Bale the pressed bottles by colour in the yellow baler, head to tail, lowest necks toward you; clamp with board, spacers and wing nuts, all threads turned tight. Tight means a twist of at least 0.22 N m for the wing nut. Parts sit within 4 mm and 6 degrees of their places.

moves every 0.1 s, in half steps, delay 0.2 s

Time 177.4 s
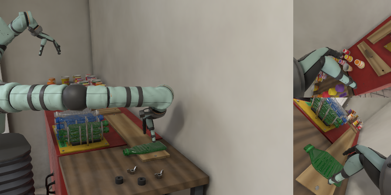C514 R500611529500600500463500593056t513493604i513586604m506536562e442562491 L371543658500600500416500446081t513510603i518411604m503410605e293532679

hold
R496498500
R496506500t500498500i500502500
R496518500
R496534500500498500500
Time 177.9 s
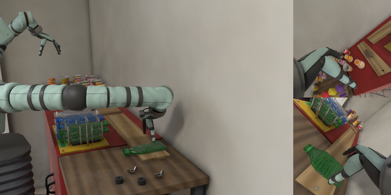C514 R500612529500600500463500593057t513492604i513587604m506536562e442562490 L371543658500600500416500446081t513510603i518411604m503410605e293532679

R498544500t500499500
R498536498500498500500
R496522500
R496510500
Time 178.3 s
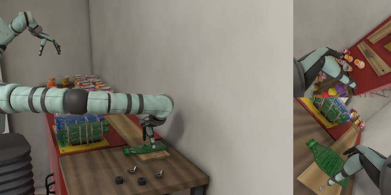C514 R500621529500600500462500592059t513490604i513588604m506536562e442566492 L371543658500600500416500446081t513510603i518411604m503410605e293532679

hold
hold
hold
Rt500503501i500494501
Rt500505501i500491501
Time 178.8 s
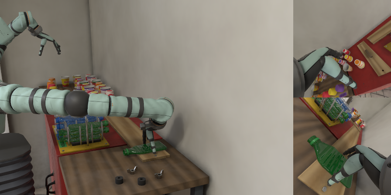C514 R500622529500600500462500592059t513491604i513587604m506536562e442567492 L371543658500600500416500446081t513510603i518411604m503410605e293532679

Rt500505501
Rt500505500i500494500
Rt500505500i500494500
Rt500503501i500496501
Rt500507502i500492501m500500498
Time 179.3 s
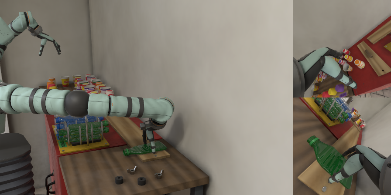C514 R500622529500600500462500592050t513496604i513579605m506536562e442567492 L371543658500600500416500446081t513510603i518411604m503410605e293532679

Rt500508502i500492501m500500497
R496494500t500509501
R496484500i501492501m500500497
R496468500m500500497
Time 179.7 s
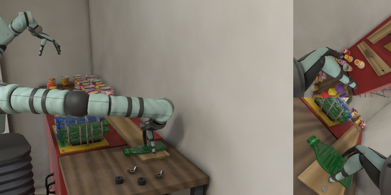C514 R500622529500600500462500592047t513497605i512578605m506536559e442567492 L371543658500600500416500446081t513510603i518411604m503410605e293532679

R496442500i501491501
R496418500
R490400503m500500497
R477390509
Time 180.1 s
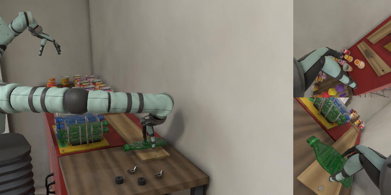C514 R500613529500600500462500592047t513498605i513577606m506536557e442561491 L371543658500600500416500446081t513510603i518411604m503410605e293532679

R449398519
R418418532
R396450540i500493500m500501499
R383478546
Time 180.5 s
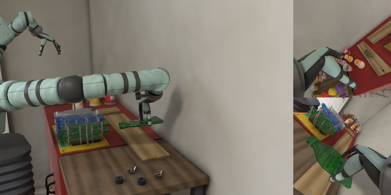C514 R490590533501600499462501592047t513498605i513577606m506536554e437551481 L371543658500600500416500446081t513510603i518411604m503410605e293532679

R381492550
R379498552502502502500
R379500552
R379498552
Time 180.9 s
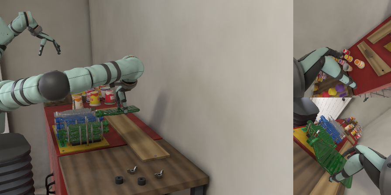C514 R465587544501600499463501593047t513498605i513577605m506537553e428547469 L371543658500600500416500446081t513510603i518411604m503410605e293532679

R379500550
R385508546e494488498
R412530535e502496504
R443550523
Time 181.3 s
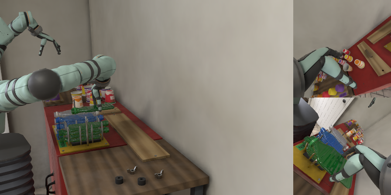C514 R439588555501600499463501593047t513498605i513577605m506537553e425545466 L371543658500600500416500446081t513510603i518411604m503410605e293532679

R473548513
R492534504
R496516498
R498502498500502500500
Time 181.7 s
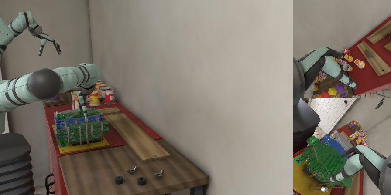C514 R432597558500600500463500593047t513498605i513577605m506537553e426547467 L371543658500600500416500446081t513510603i518411604m503410605e293533679

hold
R498496500
hold
hold
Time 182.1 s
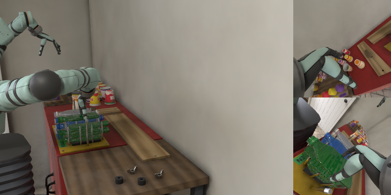C514 R432598558500600500464500593047t513498605i513577605m506537553e426547467 L371543658500600500416500446081t513510603i518411604m503410605e293532679

hold
Rt502507501
hold
hold
hold
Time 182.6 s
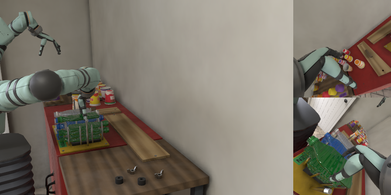C514 R432598558500600500463500593047t514498605i513577605m506537553e426547467 L371543658500600500416500446081t513510603i518411604m503410605e293533679

Rt499507501
R500498498
hold
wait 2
R498504500
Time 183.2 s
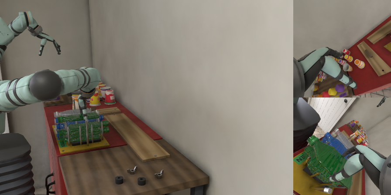C514 R432599558500600500463500593047t513498605i513577605m506537553e426547467 L371543658500600500416500446081t513510603i518411604m503410605e293533679

R498512498
R498520498
R498526498
R496522500
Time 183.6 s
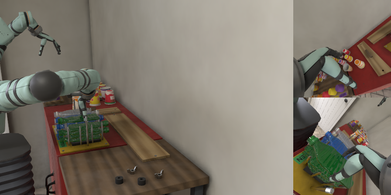C514 R432602558500600500464500593047t513498605i513577605m506537553e427547467 L371543658500600500416500446081t513510603i518411604m503410605e293533679

R496514502
hold
R498500500
hold
